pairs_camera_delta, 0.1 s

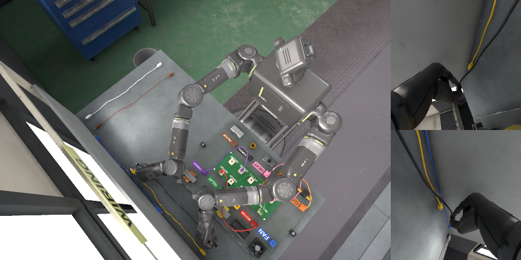R -261 177 1096, -56 -30 77, -69 68 -24, 1, tips 15 34 124, 16 56 125, 7 44 64, -10 41 57, -22 41 51. L 75 480 984, 57 72 39, 69 -68 23, 3, tips 15 -33 124, 16 -57 126, 6 -45 64, -10 -42 57, -22 -41 52. Base. Camera 1169, -1 -33 -94

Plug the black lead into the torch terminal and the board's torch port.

R: position x=+17 y=-17 z=-59 rotation rx=-2.5 ry=+2.7 rz=-1.5 grip=-1 thumb thumb_x=+2 thumb_y=+16 thumb_z=-5 index index_x=+3 index_y=-16 index_z=-7 middle middle_x=+0 middle_y=+1 middle_z=-1 ring ring_x=+0 ring_y=+1 ring_z=-1 little little_x=+0 little_y=+0 little_z=-1 | L: position x=-3 y=-29 z=-54 rotation rx=+2.6 ry=-1.7 rz=+2.7 grip=-3 thumb thumb_x=+1 thumb_y=-7 thumb_z=-2 index index_x=+1 index_y=+8 index_z=-3 middle middle_x=+0 middle_y=+0 middle_z=-1 ring ring_x=+0 ring_y=-1 ring_z=+0 little little_x=+0 little_y=+0 little_z=+0 | base forward=+0 left=+0 turn_left=+0.0
